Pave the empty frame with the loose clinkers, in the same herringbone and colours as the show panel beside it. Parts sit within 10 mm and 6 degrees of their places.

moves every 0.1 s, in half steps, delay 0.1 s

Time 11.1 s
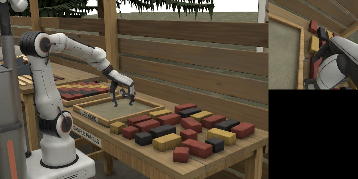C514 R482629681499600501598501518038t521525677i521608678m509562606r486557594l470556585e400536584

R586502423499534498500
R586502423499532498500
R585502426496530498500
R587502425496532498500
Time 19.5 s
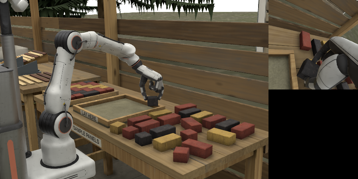C514 R519628708500600499600500502032t521529676i521602678m509564589r486561579l469560572e425539622

R449498594503476500500
R449498594503476500500
R449498594503476500500
R450496593501476502500
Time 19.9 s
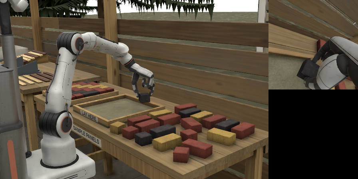C514 R507629729501600499598500519032t521529676i521602678m509564589r486561579l469560572e426542630

R450496593501476502500
R449498594503478500500
R449498594504478502500
R449498594504478502500
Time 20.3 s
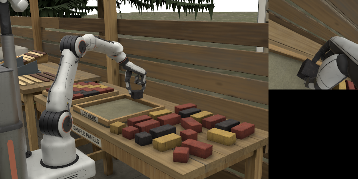C514 R496629750500600498593500536032t521529676i521602678m509564589r486561579l469560572e427547640

R449496594503480500500
R449498594503480500500
R451498590504480499500
R455496582504484499500
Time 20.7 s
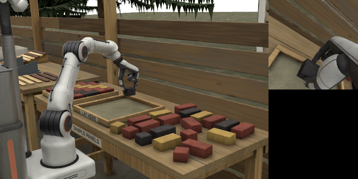C514 R485630771500600498587501550032t521529676i521602678m509564589r486561579l469560572e427555653

R463496570503488500500
R474496550503490500500
R485496530503494500500
R494494512
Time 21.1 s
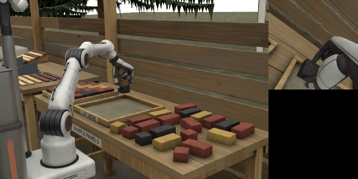C514 R477630787500600498581501559032t521529676i521602678m509564589r486561579l469560572e426565663

hold
hold
hold
hold
